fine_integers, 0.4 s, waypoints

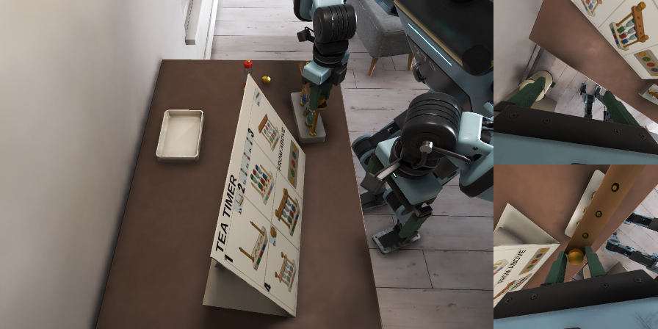R 459 1 152, 0 -1 -100, -89 -46 1, 36. L 494 337 207, 0 0 -100, 0 -100 0, 110. Base. Camera 847 589 809, -19 -56 -80, -94 33 -1
45907,50,15192,26801,-16247,15,3574,49414,33715,20743,-31414,-11,11,11000,0,0,0

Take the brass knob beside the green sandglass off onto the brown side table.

45929,6,15144,27370,-15289,13,1486,49422,33725,20748,-31416,-13,10,11000,-23,-17,0
